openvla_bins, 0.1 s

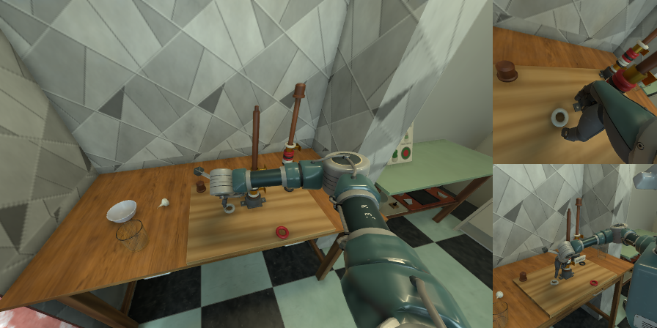R -66 140 679, -15 75 64, 46 -52 72, 44, tips 15 6 124, 15 87 126, 6 44 74, -10 40 66, -21 39 59. Base. Head -25 35. Camera 609, 0 -81 -58

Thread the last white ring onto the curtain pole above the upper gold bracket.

127 136 135 134 122 138 119 128 128 128 128 128 128 128 128 128 128 128 128 128 128 128 128 128 128 128 128
